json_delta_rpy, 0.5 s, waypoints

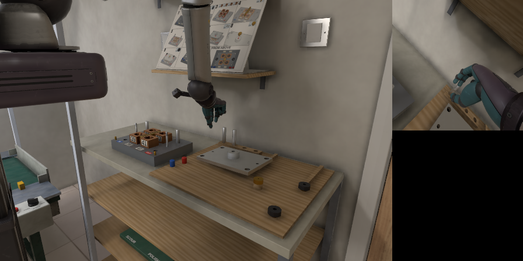R 616 166 125, 29 19 -94, 80 49 35, 25, tips 15 26 124, 24 67 125, 6 67 125, -10 40 66, -21 39 59. Base. Camera -9 -557 380, 58 76 -29, 80 -60 -1

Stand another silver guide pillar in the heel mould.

{"arm": {"position": {"x": 75.2, "y": -48.8, "z": -18.2}, "rotation": {"roll": 1.1, "pitch": -3.2, "yaw": -19.9}, "grip": 0.27, "thumb": {"thumb_x": 0.1, "thumb_y": -0.6, "thumb_z": 0.0}, "index": {"index_x": -0.3, "index_y": 0.6, "index_z": 0.0}, "middle": {"middle_x": 0.0, "middle_y": 0.4, "middle_z": 0.2}, "ring": {"ring_x": 0.0, "ring_y": 0.1, "ring_z": 0.2}, "little": {"little_x": 0.3, "little_y": 0.0, "little_z": 0.0}}, "base": {"forward": 0.1, "left": 0.3, "turn_left": 0.0}}
